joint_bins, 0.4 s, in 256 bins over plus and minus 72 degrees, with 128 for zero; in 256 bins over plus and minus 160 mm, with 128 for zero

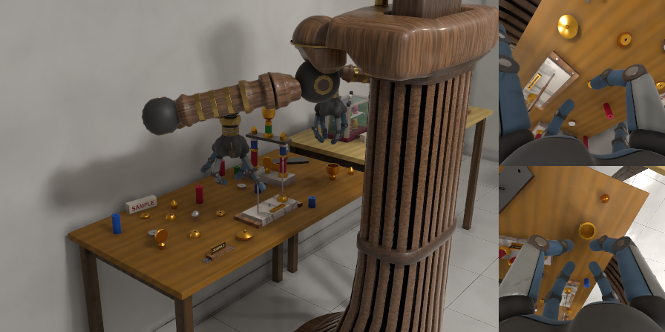R joints 89 69 -99 129 68 -97 -111, 471 -415 913, 0 0 -100, -88 47 0, 50, tips 0 -35 179, 34 0 179, 0 34 179, -34 0 179. L joints 52 80 -108 129 70 -82 -9, 495 166 889, 0 0 -100, -1 100 0, 49, tips 0 35 164, 146 0 158, 0 -34 164, -138 0 164. Torso joints 353. Base. Camera -878 1619 1713, 62 -70 -36, -75 -66 -1

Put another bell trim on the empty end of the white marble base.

128 128 128 128 128 128 128 65 128 128 128 128 128 128 128 128 128 128 128 128 145 126 119 120 122 136 123 64 128 128 128 128 128 128 128 128 128 129 128 129 128 128 128 128
